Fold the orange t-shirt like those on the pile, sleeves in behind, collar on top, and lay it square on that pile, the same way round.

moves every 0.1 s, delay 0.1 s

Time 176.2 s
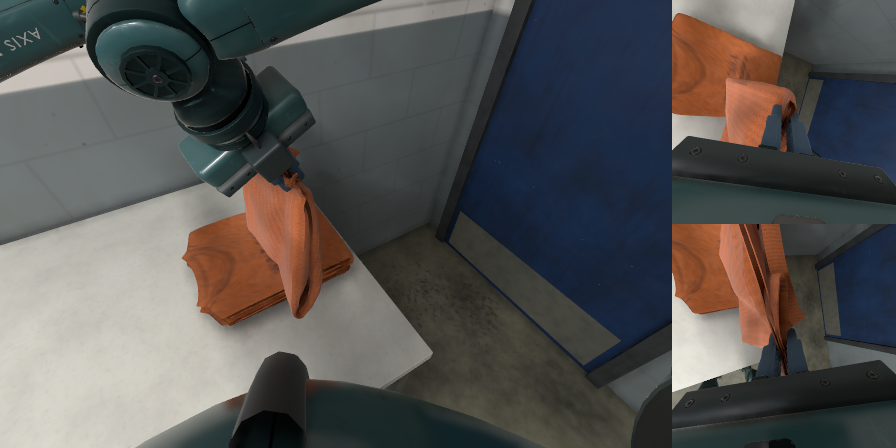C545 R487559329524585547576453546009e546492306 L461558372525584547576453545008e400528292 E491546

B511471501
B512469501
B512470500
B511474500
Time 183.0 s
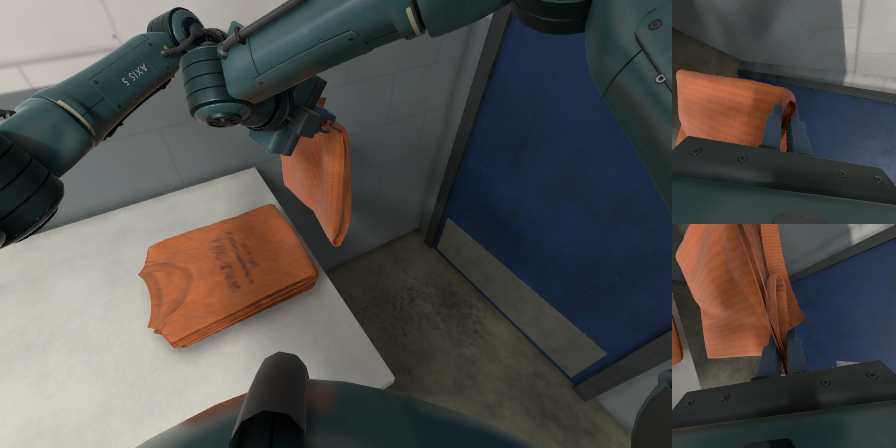C545 R498561369550553569548417529009e535501309 L471560412550553569548417529008e425542302 E491546

hold
hold
hold
hold
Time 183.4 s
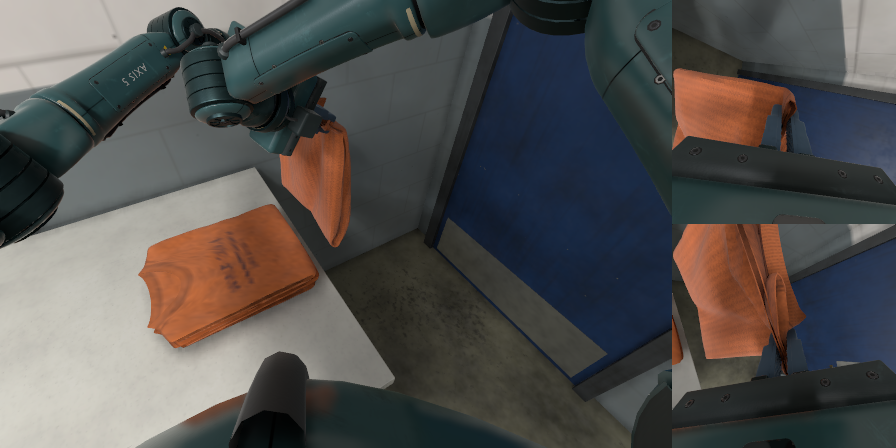C545 R498561369549553569548417529009e535501309 L471560412549553569548417529008e425542302 E491546

hold
hold
hold
hold
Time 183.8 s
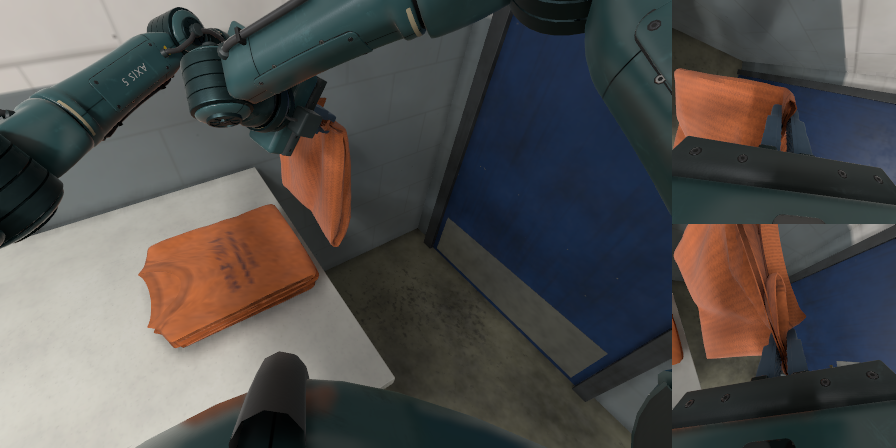C545 R498561369549553569548417529009e535501309 L471560412549553569548417529008e425542302 E491546

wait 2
R499508499e495501499 L499507499
R499516498 L498513498
R498520498 L498517498
R498520498e498515507 L499516498
